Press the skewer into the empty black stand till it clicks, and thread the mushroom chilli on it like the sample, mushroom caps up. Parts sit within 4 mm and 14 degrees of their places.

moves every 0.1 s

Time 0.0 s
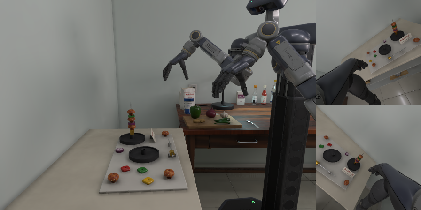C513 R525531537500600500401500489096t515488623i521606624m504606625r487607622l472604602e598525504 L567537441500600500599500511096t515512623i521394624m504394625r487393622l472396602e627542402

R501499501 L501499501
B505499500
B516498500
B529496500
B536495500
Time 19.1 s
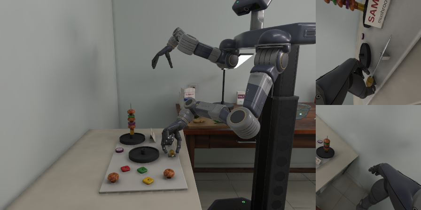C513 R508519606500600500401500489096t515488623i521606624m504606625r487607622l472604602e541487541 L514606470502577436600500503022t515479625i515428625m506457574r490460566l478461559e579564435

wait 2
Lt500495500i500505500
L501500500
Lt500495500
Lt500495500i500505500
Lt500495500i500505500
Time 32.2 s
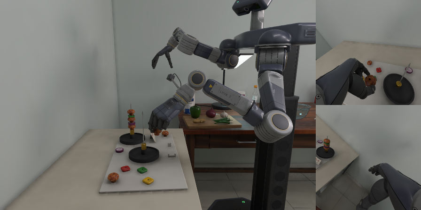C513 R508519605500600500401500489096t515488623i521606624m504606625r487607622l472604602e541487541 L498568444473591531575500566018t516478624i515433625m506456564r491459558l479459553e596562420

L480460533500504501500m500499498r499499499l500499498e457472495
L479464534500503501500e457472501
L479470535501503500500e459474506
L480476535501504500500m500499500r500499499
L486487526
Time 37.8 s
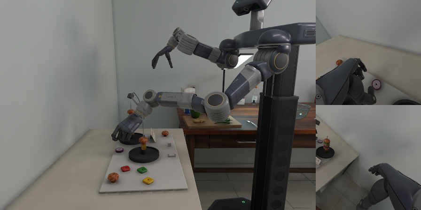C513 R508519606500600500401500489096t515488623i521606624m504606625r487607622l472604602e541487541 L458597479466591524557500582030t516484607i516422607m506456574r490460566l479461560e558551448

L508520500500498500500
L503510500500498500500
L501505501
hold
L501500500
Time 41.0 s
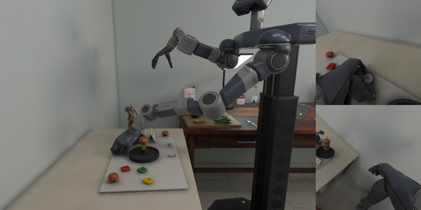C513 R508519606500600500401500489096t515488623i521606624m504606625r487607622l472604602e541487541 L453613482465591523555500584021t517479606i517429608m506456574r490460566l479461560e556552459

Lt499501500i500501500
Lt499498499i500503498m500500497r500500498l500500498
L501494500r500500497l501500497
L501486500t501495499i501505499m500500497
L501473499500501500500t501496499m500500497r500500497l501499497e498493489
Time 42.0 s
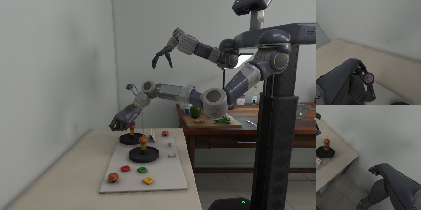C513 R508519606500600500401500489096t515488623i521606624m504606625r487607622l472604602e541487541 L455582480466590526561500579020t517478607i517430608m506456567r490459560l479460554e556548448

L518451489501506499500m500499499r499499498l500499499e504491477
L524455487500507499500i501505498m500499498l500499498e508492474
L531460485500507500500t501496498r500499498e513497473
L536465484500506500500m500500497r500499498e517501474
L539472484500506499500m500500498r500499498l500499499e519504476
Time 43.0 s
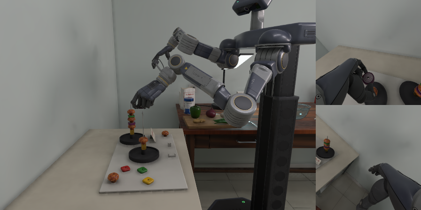C513 R508519605500600500401500489096t515488623i521606624m504606625r487607622l472604602e541487541 L483557468472591532575500566020t518477606i517430608m506455563r490457556l478458551e571549426

L501503500i500502499m500500502r500501502l501501502
L501501500m500501503r500501503
Lt499500500m500501503l500501502
hold
hold
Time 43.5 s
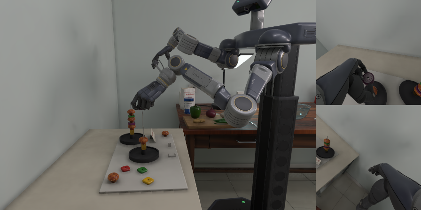C513 R508519606500600500401500489096t515488623i521606624m504606625r487607622l472604602e541487541 L483558468473591532575499566020t517478606i517429607m506456567r490458560l478460554e571550426

L502503501
L503507501499500501500
L502510501
L502513500
L501521500
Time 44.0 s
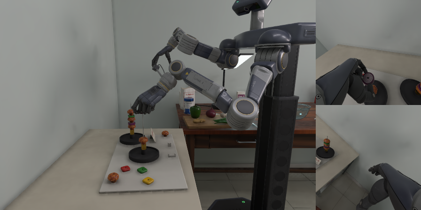C513 R508519606500600500401500489096t515488623i521606624m504606625r487607622l472604602e541487541 L483563468472591532575500566020t517478606i517429607m506456567r490458560l478460554e574553426

L501530500e511513503
L501538500e514516504
L501542500e516518507
L501538501e514515507
L501529500
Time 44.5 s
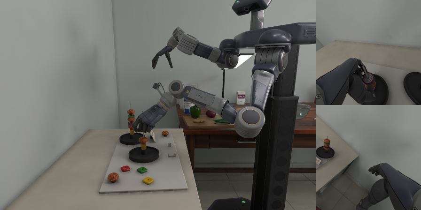C513 R508519606500600500401500489096t515488623i521606624m504606625r487607622l472604602e541487541 L483584468472591532575500566020t517478606i517429607m506456567r490458560l478460554e582561429

L501521500
L501515500
L501508500
hold
hold
hold
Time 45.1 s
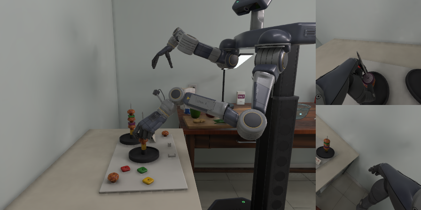C513 R508519606500600500401500489096t515488623i521606624m504606625r487607622l472604602e541487541 L483589468472591532575500566020t517478606i517429607m506456567r490458560l478460554e584564431

Lt501499501i500502502m500500501r500500501l501500501
Lt502504508i498494511m500500502
Lt500513516i497480517m500500504r500500502l501500501
Lt497526516i498471514m500500505r500500502l500500502
Lt499528509i501476506m500500505r500500503
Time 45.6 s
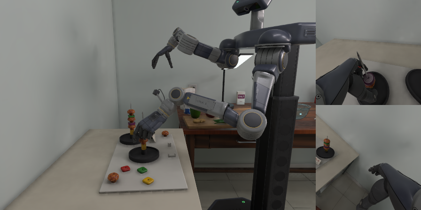C513 R508519606500600500401500489096t515488623i521606624m504606625r487607622l472604602e541487541 L483589468472591532575500566051t516496624i514404626m506457572r490458562l479460556e584564431

Lt501522501
Lt499510498i501494498m500500502r500500502l500500502
Lt498504499r500500502
hold
Lr500501501l500501501
L502499500t500494502i500505502r500501501l501501501
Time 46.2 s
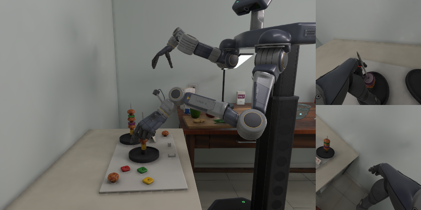C513 R508519606500600500401500489096t515488623i521606624m504606625r487607622l472604602e541487541 L483589468472591532575500566071t515512623i515395623m506457574r490459565l478460558e584564431

L507498495t500484502i500517502
L513497487t500484501i500518501
L512497476i500512500e515501491
L507498466500499500500t500493499e514498488
L497500458i500502500e508494488
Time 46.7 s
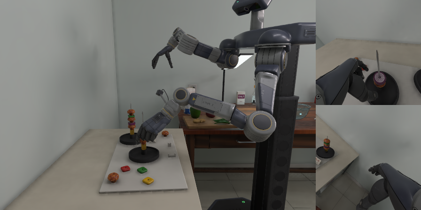C513 R508519606500600500401500489096t515488623i521606624m504606625r487607622l472604602e541487541 L487588458472591531575500567045t515495624i515413625m506457574r490460566l479461559e591565427

L487502454500498500500t500495500i500507500m500500499e500491488
L481503453500498500500t500499500i500502500m499500500e493487489
L478503454500498500500m500500501e489485490
L476503455500497500500m500500501e485483491
L476503456500497501500e482483493
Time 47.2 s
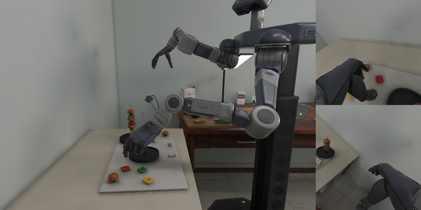C513 R508519605500600500401500489096t515488623i521606624m504606625r487607622l472604602e541487541 L476591432471591531572499569041t515492624i515415625m506457575r490460566l479461559e587558421

L477503458499497501500
L479504463
L484504473500498500500
L490503484
L495503494499499501500
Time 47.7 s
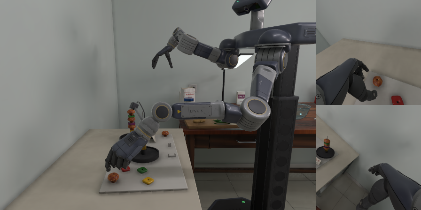C513 R508519605500600500401500489096t515488623i521606624m504606625r487607622l472604602e541487541 L465593415470591530570499572041t515492624i515415625m506457575r490460566l479461559e579551420

L499502498
L501502501
L501500501
hold
hold
hold
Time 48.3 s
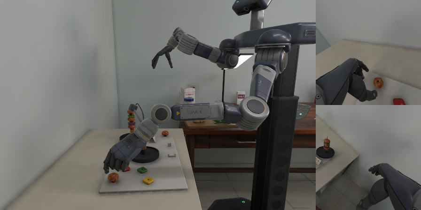C513 R508519605500600500401500489096t515488623i521606624m504606625r487607622l472604602e541487541 L465594414469591529569501572041t515492624i515415625m506457575r490460566l479461559e579551421

hold
L501499502
hold
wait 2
L496506506t500495500i500505500
L491514510501499499500
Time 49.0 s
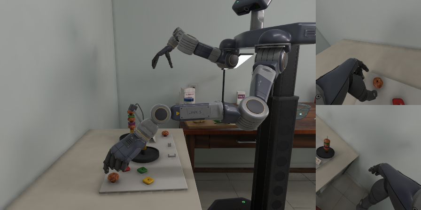C513 R508519605500600500401500489096t515488623i521606624m504606625r487607622l472604602e541487541 L464595415469591529569501572040t515491624i515416625m506457575r490460566l479461559e578551422

L490519511t500495500i500505500
L492519509t500496500i500505500
L497516506t500497500i500505500
L500510502t500497500i500505500
L502505500t500496500i500505500
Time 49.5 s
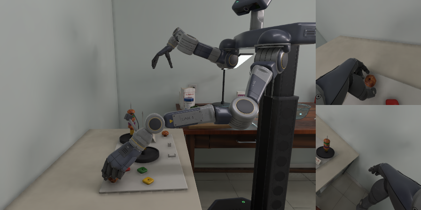C513 R508519605500600500401500489096t515488623i521606624m504606625r487607622l472604602e541487541 L460605419470591530569499573030t515485624i515424625m506457575r490460566l479461559e573552426

L502502500i500505500
Lt501496500i500505500
Lt501496500i500505500
Lt500496500i500505500
L501499501t500501500i500501500
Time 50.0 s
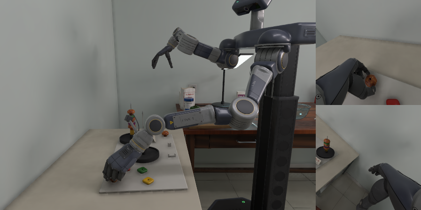C513 R508519605500600500401500489096t515488623i521606624m504606625r487607622l472604602e541487541 L460605418470591529569499573022t515480624i515430626m506457575r490460566l479461559e573552426

Lt500496499i500504499m500500499
L501498501t501491499i501508498m500500497r500500497l500500498
L501489502t501488498i501511497e499495496
L502478504500501500500m500500497r500500497l501500497e501493492
L506465511500502500500t500488498i501512498m500500497r500500497
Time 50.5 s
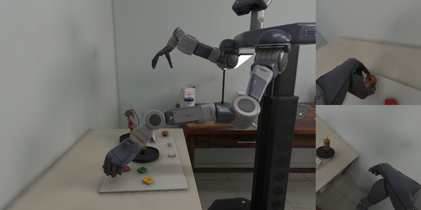C513 R508519605500600500401500489096t515488623i521606624m504606625r487607622l472604602e541487541 L461599420470591530569499572020t516479624i515432625m506456571r490460563l479461557e574551425

L511457520500503500500i501511498m500500497r500500497l501499498
L514454528500503500500m500500497l500500498
L516456533500503500500m500500497r500500497l500500498e505495493
L517457534500503500500e502493493
L517457534500504500500m500500497r500499497l500499498e499492494
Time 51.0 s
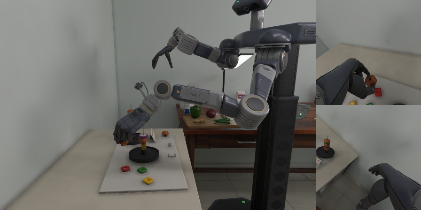C513 R508519605500600500401500489096t515488623i521606624m504606625r487607622l472604602e541487541 L469575435471591531573500568019t515478624i515432625m506456567r490460559l479461554e578549420

L517457535500504500500e495491496
L517458536501504499500m500500497l500499498e492488498
L518460538501504499500m500499498r499499498e489487499
L519463540500504500500e488488501
L519468541500504500500e487489503
